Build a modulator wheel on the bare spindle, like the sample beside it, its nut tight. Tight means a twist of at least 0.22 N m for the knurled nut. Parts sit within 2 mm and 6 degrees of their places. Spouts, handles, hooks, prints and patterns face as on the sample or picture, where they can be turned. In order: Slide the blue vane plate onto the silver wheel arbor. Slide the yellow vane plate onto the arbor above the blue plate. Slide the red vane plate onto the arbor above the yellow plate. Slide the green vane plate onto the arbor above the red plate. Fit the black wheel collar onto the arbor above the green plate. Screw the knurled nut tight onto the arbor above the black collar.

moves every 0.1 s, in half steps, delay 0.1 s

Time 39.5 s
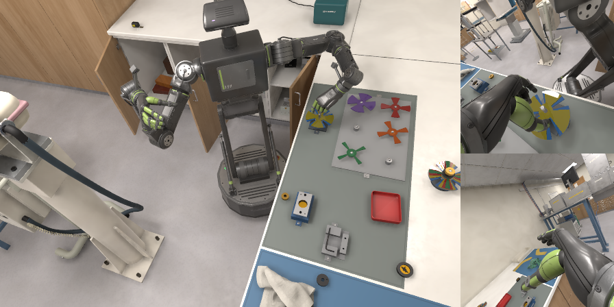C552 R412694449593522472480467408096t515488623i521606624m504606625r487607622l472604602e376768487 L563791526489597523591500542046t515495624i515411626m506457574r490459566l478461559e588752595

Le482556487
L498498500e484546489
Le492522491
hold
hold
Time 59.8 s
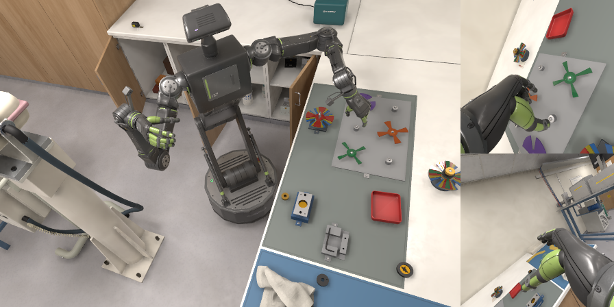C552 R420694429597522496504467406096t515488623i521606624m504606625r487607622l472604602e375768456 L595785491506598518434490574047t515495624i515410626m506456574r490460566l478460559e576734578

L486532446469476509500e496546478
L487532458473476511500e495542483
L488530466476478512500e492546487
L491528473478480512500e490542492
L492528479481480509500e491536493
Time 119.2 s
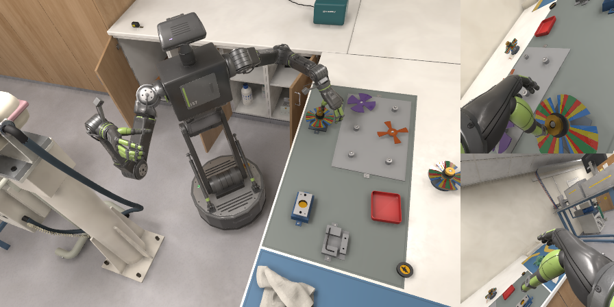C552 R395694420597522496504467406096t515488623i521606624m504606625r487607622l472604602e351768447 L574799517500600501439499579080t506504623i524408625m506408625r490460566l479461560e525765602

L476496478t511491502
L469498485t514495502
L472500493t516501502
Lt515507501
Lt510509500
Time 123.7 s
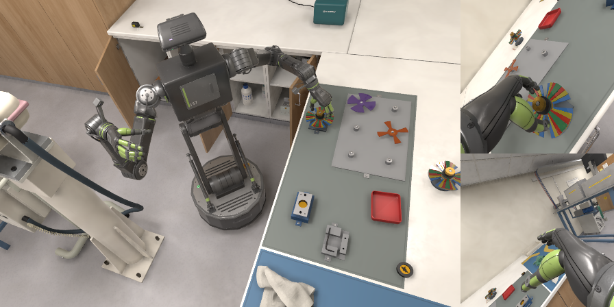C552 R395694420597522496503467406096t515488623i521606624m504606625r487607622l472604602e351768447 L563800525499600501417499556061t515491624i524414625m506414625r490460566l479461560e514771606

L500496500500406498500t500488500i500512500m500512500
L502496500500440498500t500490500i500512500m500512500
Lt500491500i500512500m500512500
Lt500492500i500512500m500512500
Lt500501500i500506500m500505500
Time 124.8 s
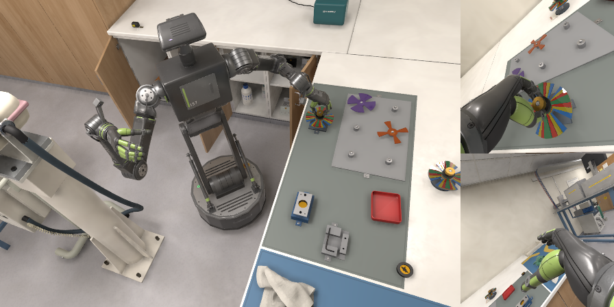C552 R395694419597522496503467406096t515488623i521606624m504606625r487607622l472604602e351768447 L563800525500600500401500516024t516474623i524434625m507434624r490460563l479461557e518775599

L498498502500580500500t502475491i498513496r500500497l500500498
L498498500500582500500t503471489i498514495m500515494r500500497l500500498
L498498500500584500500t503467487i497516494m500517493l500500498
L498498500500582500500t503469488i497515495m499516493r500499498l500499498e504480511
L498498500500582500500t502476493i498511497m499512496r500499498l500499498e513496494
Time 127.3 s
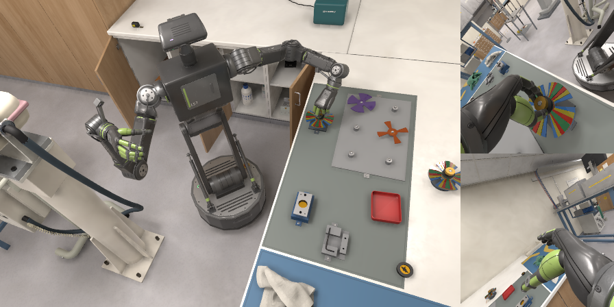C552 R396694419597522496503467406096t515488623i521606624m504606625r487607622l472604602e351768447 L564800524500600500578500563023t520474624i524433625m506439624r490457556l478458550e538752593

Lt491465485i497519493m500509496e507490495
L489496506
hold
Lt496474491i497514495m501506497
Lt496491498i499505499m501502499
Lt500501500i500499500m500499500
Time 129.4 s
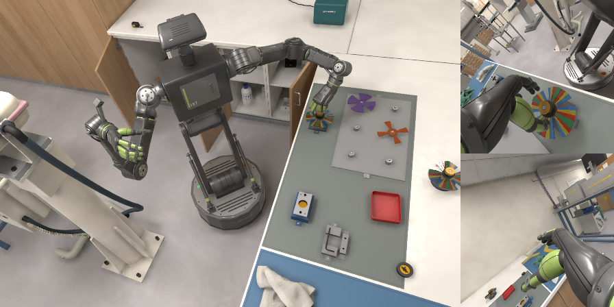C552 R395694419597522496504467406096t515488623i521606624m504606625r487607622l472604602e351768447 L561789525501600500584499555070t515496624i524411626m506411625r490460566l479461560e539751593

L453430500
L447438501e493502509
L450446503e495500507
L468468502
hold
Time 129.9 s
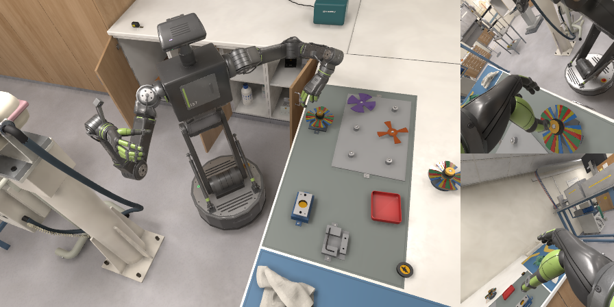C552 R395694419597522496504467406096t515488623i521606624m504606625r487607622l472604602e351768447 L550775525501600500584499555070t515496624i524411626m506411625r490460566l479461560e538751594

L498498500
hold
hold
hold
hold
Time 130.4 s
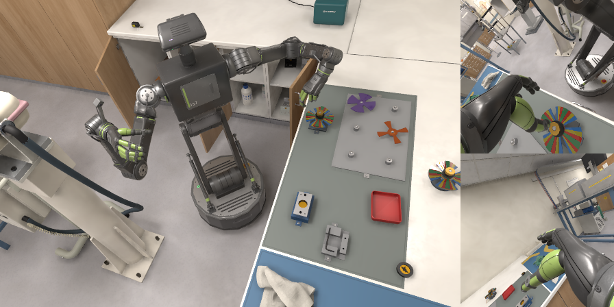C552 R395694419597522496504467406096t515488623i521606624m504606625r487607622l472604602e351768447 L550775525500600500584499555070t515496624i524411626m506411625r490460566l479461560e537752594

hold
hold
hold
hold
hold
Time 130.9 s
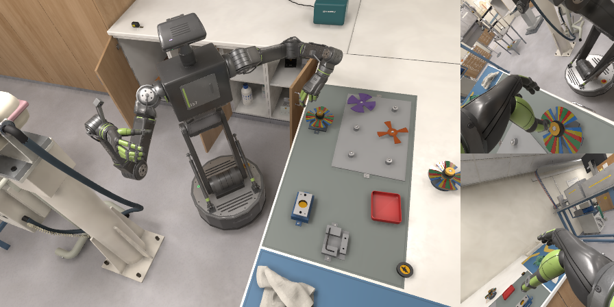C552 R395694419597522496504467406096t515488623i521606624m504606625r487607622l472604602e351768447 L550775525500600500584499555070t515496624i524411626m506411625r490460566l479461560e538752594

done
